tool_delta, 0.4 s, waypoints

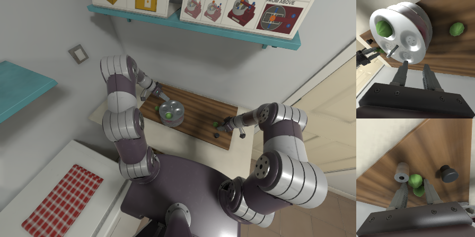R 301 724 396, -27 91 31, -74 1 -67, 43. L -84 591 543, 57 82 8, -52 28 81, 40. Base. Head 18 57. Camera 770, 0 84 54, 100 0 0

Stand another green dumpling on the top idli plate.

R501501508500500500497 L500500500 B500500500
